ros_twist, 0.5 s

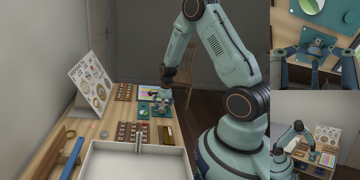R 202 -346 17, 0 0 -100, -19 -98 0, 39, tips 0 -31 133, 23 12 133, -22 13 133. Base. Camera 359 504 601, 1 -88 -48, -100 -4 6

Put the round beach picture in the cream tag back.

twist: {linear: {x: -0.002, y: 0.000, z: -0.013}, angular: {x: 0.00, y: 0.00, z: 0.02}}
gripper: {position: 0.024}
thumb: {thumb_x: 0.000, thumb_y: 0.000, thumb_z: 0.000}
index: {index_x: 0.000, index_y: 0.000, index_z: 0.000}
middle: {middle_x: 0.000, middle_y: 0.000, middle_z: 0.000}
cmd_vel: {linear: {x: 0.000, y: 0.000}, angular: {z: 0.000}}
